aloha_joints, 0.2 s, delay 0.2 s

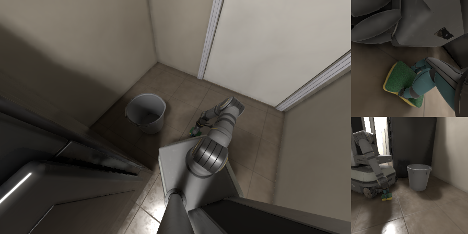R joints 50 90 20 83 -17 38 -149, 317 -116 19, 10 -9 -99, -48 87 -13, 40, tips 10 10 104, 17 62 106, 3 64 106. Torso joints 14. Camera 3 141 968, 47 -12 -87, -25 -97 0
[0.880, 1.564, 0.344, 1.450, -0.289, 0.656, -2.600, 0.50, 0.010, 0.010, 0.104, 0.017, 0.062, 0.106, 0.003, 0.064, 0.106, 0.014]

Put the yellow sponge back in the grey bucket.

[0.874, 1.689, 0.376, 1.047, -0.279, 0.939, -2.681, 0.29, 0.013, 0.019, 0.104, 0.017, 0.058, 0.105, 0.004, 0.060, 0.105, 0.014]
